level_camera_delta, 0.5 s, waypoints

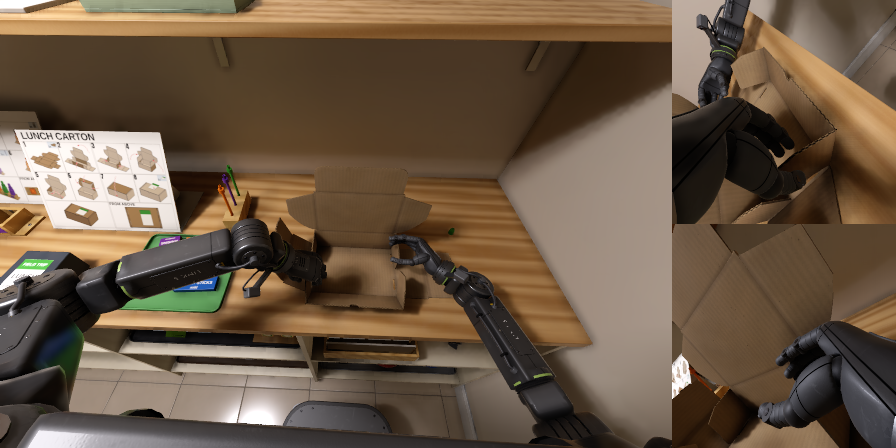R 152 536 362, -99 11 9, 7 -17 98, 39, tips 12 13 105, 18 68 108, 4 61 106, -7 65 104, -33 104 71. L -70 543 279, -9 97 23, -99 -10 5, 24, tips 13 -21 105, 18 -57 106, 3 -57 106, -11 -58 102, -23 -60 92. Base. Head 3 50. Camera 631, 0 77 64, 100 0 0

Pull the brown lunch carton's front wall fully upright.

R500502500494501501499t500500500i500499500m500500500r499500500l500501498 L500507501500500500499t500500500i500500500m500500499r500500500l500499500 B500500500
